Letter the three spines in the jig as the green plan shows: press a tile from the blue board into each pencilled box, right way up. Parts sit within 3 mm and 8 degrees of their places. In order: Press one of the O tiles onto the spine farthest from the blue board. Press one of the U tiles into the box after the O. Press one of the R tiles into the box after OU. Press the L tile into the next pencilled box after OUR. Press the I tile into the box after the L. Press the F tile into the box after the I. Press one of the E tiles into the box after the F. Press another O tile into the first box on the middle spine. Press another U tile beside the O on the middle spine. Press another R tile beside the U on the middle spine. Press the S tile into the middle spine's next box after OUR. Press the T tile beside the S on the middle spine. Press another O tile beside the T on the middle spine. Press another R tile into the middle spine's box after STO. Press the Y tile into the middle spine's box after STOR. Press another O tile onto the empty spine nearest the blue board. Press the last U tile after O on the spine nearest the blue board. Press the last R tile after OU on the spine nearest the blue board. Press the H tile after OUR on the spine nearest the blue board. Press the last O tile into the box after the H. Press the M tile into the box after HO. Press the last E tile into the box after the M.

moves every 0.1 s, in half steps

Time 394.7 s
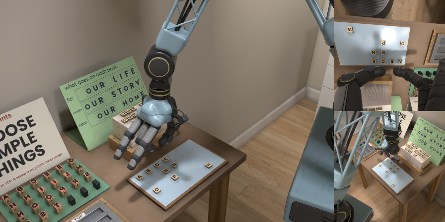C535 R494687462493600494429491431017t500479658i530624657m500519660r470624657e556518463

R500550410503500496500r500500501e437522467
R501550427r500500501e439522467
R501548443
R499540465
R499532485502500498500r500501499
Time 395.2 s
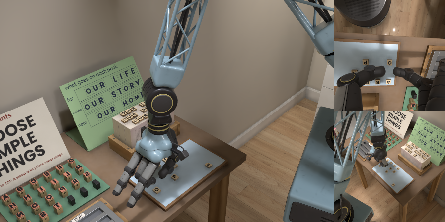C535 R494700444495600495428493431017t500479658i530624657m500519660r470623658e540524454

R501520496
R500512498
R500506500
hold
R500502500
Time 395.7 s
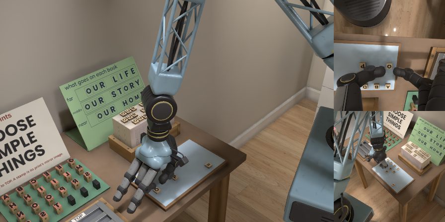C535 R494704443495600496428494430017t500479658i530624657m500519660r470623658e536526452

hold
hold
hold
R498512502
R496524501
